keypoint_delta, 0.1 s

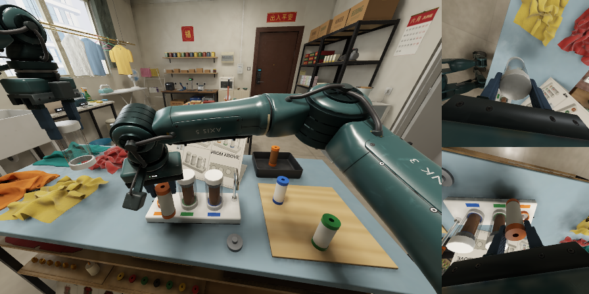R -149 277 288, -9 94 33, -96 0 -27, 37. L -395 135 355, -1 100 -1, -4 1 100, 55. Base. Head -5 28. Camera 433, 0 46 89, 100 0 0

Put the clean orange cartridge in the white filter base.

R470503534467500491537500513 L500500500501499490500499510 B500500500
